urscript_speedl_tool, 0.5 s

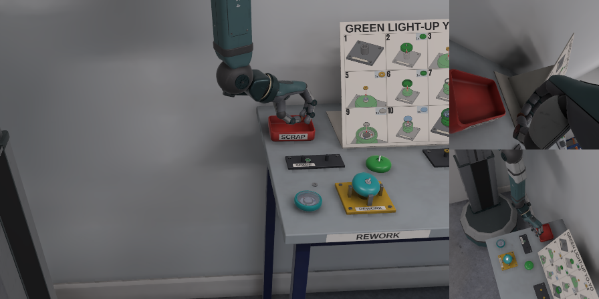R 174 553 1005, 42 91 2, 74 -35 58, 1, tips 17 36 109, 19 55 108, 4 50 122. Camera 627, -1 53 85, 100 2 0

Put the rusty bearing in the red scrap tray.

speedl(in_tool([0.111, 0.037, 0.010, -0.06, -0.02, -0.30]), a=5)
rq_move(255)
set_thumb([0.000, 0.000, 0.000])
set_index([0.000, 0.000, 0.000])
set_middle([0.000, 0.000, 0.000])
